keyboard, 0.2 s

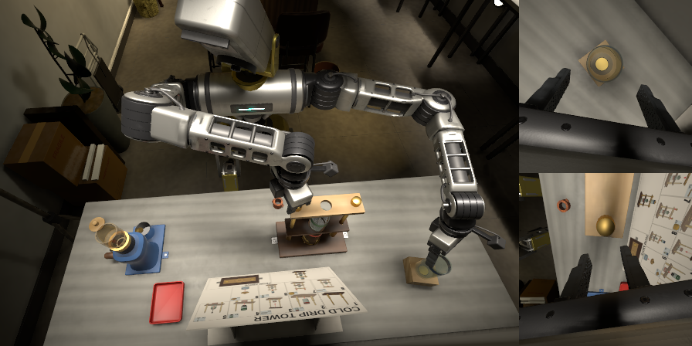R 59 598 275, -2 100 -1, 38 0 -92, 40. L 507 754 183, 19 94 -28, -82 0 -57, 90. Base. Camera 1705, -1 86 52, 100 2 0

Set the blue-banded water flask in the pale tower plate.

R> a16 f2 s3 q16 j1 L> d3 f2 w1
